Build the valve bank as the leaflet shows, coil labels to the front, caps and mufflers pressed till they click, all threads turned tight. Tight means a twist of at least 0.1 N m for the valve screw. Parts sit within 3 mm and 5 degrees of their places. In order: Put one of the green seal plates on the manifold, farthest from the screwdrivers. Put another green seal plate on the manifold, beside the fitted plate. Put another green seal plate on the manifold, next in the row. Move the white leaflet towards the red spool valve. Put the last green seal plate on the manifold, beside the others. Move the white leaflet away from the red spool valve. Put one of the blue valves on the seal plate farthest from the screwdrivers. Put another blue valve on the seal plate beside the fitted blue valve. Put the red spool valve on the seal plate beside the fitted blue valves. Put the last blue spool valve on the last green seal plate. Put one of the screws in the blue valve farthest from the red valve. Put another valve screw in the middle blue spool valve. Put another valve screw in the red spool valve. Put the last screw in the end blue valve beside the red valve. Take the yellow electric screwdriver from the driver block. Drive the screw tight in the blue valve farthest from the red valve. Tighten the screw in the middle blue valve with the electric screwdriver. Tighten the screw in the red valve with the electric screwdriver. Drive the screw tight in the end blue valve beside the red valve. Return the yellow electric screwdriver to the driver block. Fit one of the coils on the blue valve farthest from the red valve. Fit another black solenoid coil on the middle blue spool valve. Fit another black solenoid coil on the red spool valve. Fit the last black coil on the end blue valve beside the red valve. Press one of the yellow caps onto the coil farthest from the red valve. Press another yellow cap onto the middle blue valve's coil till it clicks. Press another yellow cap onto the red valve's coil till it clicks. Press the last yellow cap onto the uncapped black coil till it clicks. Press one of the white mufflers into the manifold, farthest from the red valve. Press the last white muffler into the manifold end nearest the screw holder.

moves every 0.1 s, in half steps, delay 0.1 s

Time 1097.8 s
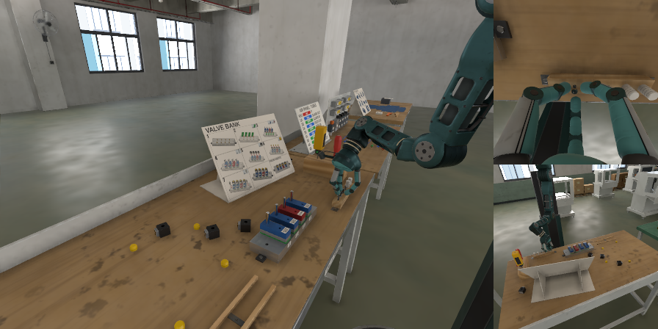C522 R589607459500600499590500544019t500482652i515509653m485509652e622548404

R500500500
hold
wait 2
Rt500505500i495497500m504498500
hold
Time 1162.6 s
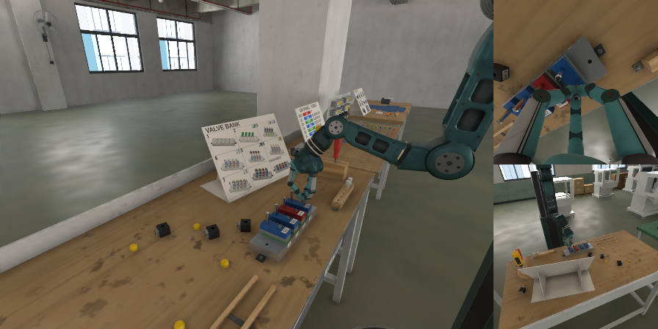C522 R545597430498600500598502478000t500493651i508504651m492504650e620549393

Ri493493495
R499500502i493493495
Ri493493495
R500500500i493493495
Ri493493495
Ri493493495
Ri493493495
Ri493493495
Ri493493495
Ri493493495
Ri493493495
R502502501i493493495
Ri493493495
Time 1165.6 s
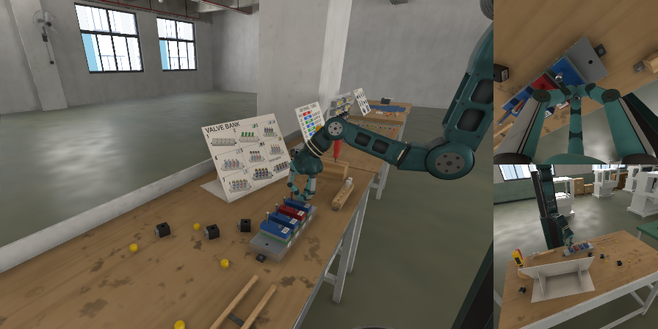C522 R545598430498600500598502478000t500493651i508505651m493504650e620549393

R501508498t501506497i493494496
R501508498i493494496
R500510500i493493495m507497496
R500510500t501507496i493493495
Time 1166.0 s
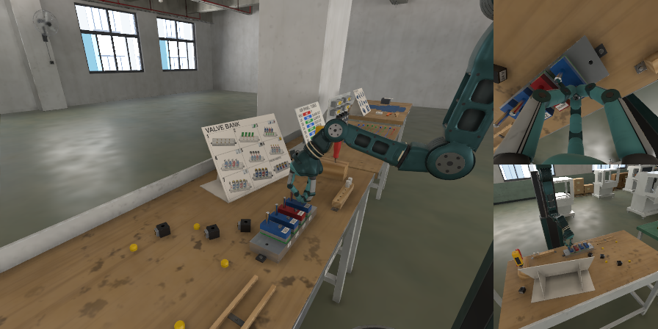C522 R545599430498600500598502478000t500492651i508505651m493504650e620549393

R500508500t501507496i493493495
Rt501507496i493494495
Ri493494495
Ri493494495
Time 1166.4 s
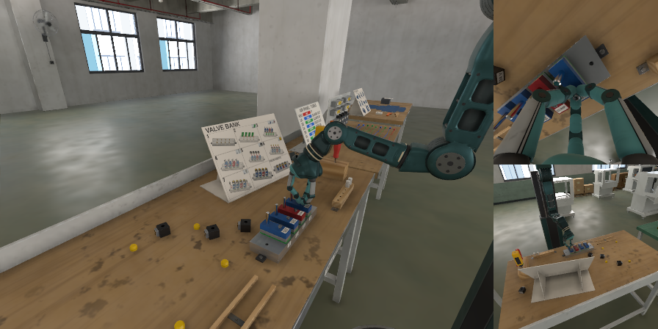C522 R545601430498600500598502478000t500493651i508505651m493504650e620549393

Rt501506497i493494496
Rt501506497i493494496
Rt501506497i494494496m506497497
Rt500503498i497497498m503499498
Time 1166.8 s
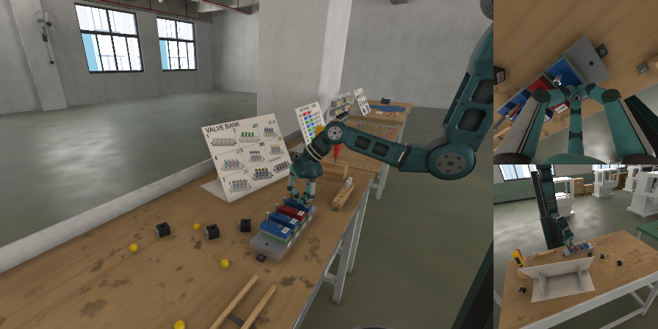C522 R545601430498600500598502478000t500492651i508505651m493504650e620549393

Rt500500499i500500499m499500500
Rt500499500i501501500
Rt500498500i501501500m499501500
Rt500498500i502501500m498501500
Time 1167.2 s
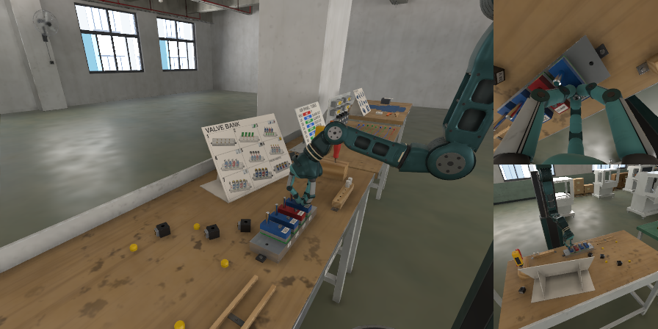C522 R545601430498600500598502478003t500491651i510505651m492505651e620549393

Rt500496500i503502500m496502500
Rt500493501i505503501m495503501
Rm495503501
Rm496502501
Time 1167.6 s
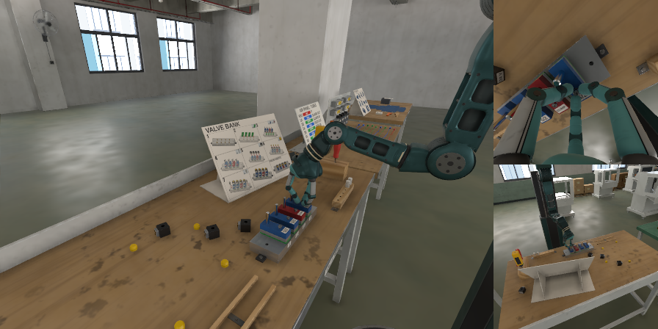C522 R545601430498600500598502478013t500485652i513508651m487507651e620549393

Rt500498500i502501501m498501501
Rm499501501
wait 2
R500498500t500496500i504502500m496502500
R500496500t500490500i509505500m492505500
R500496500t500485500i513507500m487507500
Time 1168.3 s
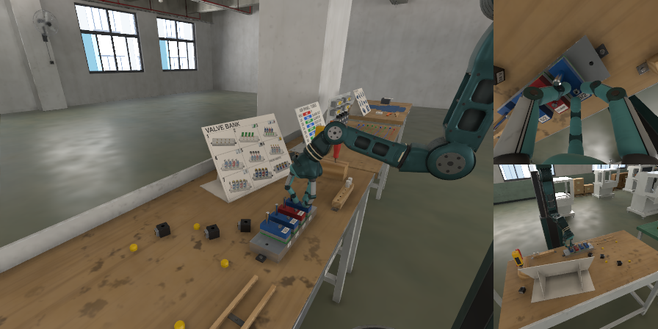C522 R545601430498600500598502478021t500481652i516509652m484509652e620549393

R500496500t500483500i515509500m485509500
R500494500t500483500i516509500m484509500
R500490500t500488500m488507500
R502474501i507504500
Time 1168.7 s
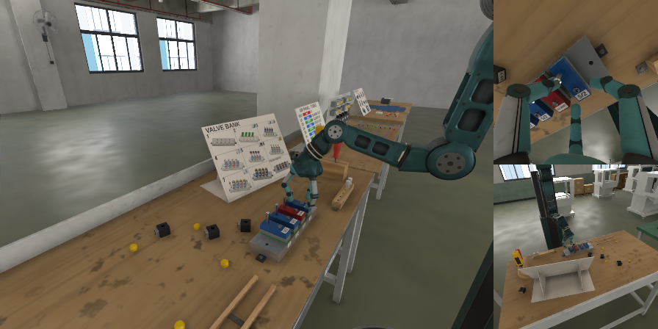C522 R545600430498600500598502478059t500461652i532519653m468519652e620549393

R502450504500502500500
R506420518500506500500
R513400534500510500500
R522400558498516499500
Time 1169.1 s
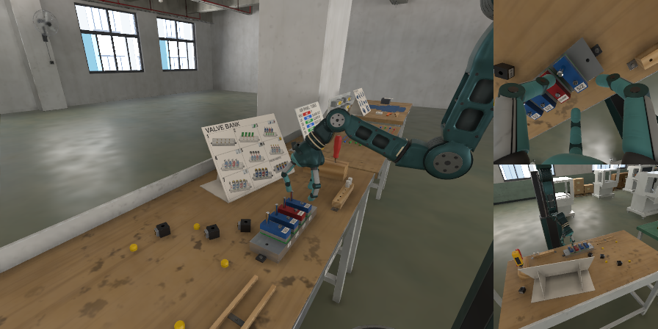C522 R546589432498600501597502476074t500455652i539522652m461523652e618549394

R530410576498522499500
R536424591498524499500
R538434598498526499500
R541444603500526497500
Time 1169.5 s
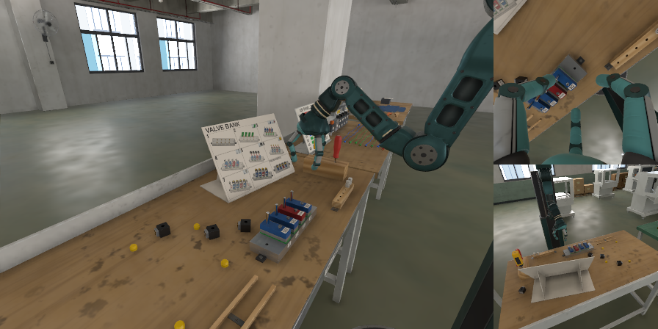C522 R552569447497600500593503463074t500455652i539523652m461523652e611547402

R541452606500526497500
R543458607501524498500
R546462610501522498500
R544468611501522498500
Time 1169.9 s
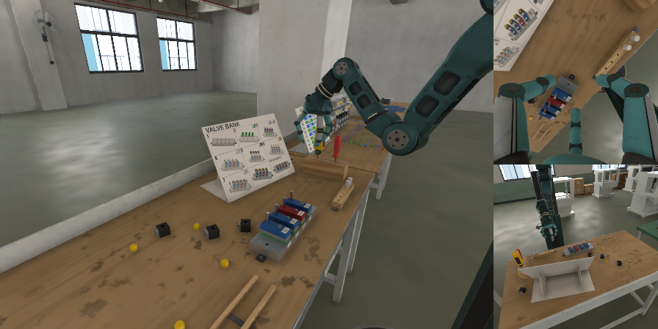C522 R561559469498600500584502446074t500455652i539523652m461523652e606542417

R545474614501520498500
R544478611501518498500
R546480613500518500500
R544486611500516500500
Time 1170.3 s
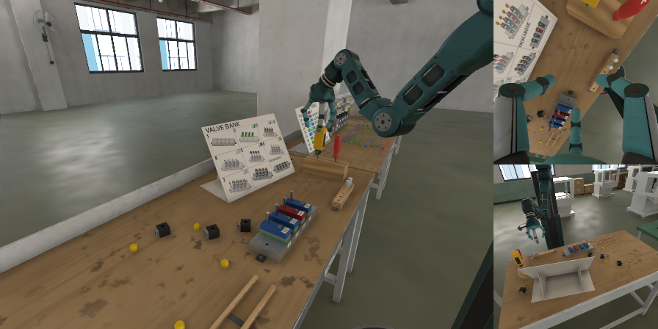C522 R570553494499600500575501434074t500455652i539523652m461523652e606534434

R545490614503514500500
R545496614503512500500
R543504610501510498500
R534516584503508500500
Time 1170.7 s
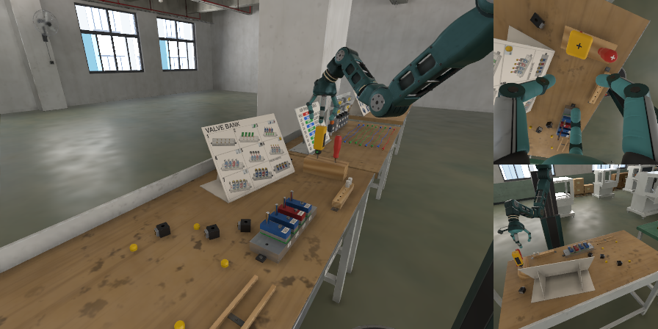C522 R580550518499600499567500426074t500455652i539523652m461523652e609523449

R521526552
R509526523503502500500
R499520504
R496512499
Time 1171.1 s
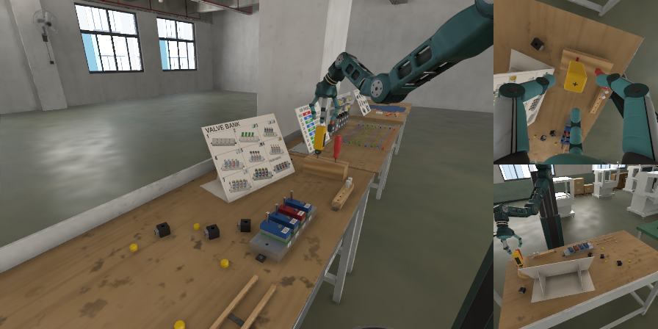C522 R586555531499600499564500423074t500455652i539523652m461523652e611515456

hold
hold
hold
hold
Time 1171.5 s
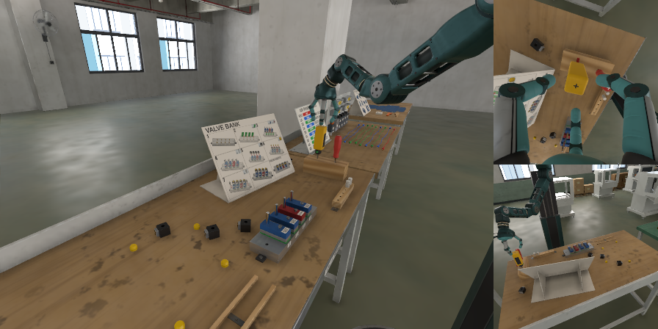C522 R585556531499600500564500423074t500455652i539523652m461523652e611516456

hold
R503516497500498500500
R505534497501496498500
R504546498
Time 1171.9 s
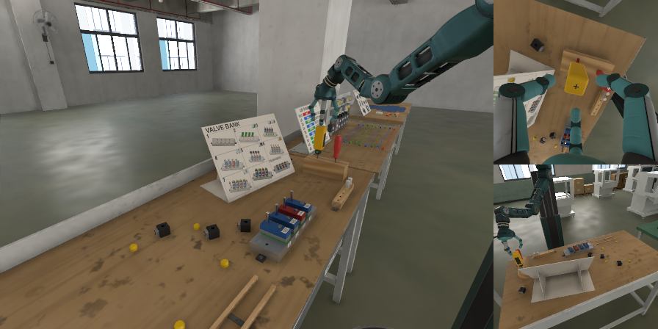C522 R586558531499600500565500424074t500455652i539523652m461523652e611516455

R500548500500500500500
R500550500
R500550500
R501550498
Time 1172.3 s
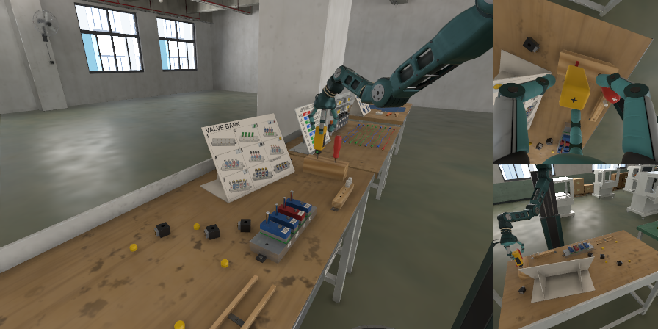C522 R586568531500600500565500424074t500455652i539523652m461523652e612518454

R501548498
R500538500
R500526500
R500512500
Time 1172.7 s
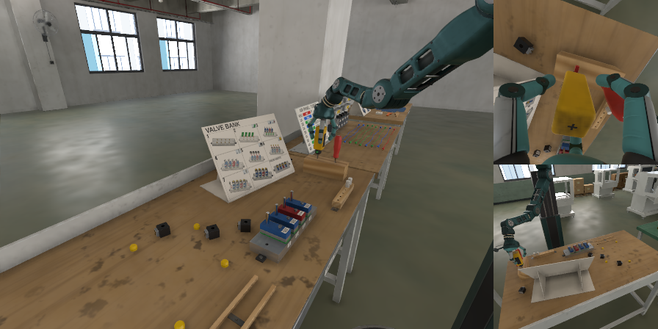C522 R586578531500600500565500424074t500455652i539523652m461523652e612519453

hold
hold
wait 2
Rt500505500i496498500m504498500
hold
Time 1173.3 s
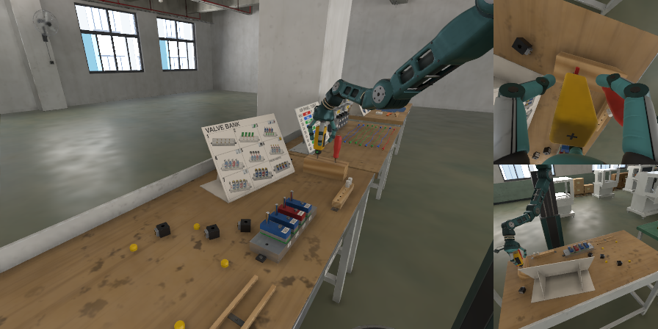C522 R586579531500600500565500424074t500455652i539523652m461523652e612519453

Rt500505500i496497500m504498500
Rt500505500i496497500m504498500
Rt500505500i496497500m504498500
Rt500505500i496497500m504498500
